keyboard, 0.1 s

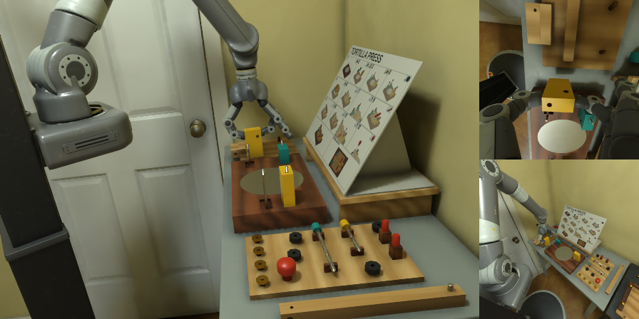R 3 350 1085, 1 100 1, 100 -1 7, 43, tips 0 -36 160, 30 107 170, 0 30 159, -30 105 172. Base. Camera 461, -4 36 93, 99 11 0

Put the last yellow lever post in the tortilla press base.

> a1 r20 s9 q2 x15 index 0 -1 0
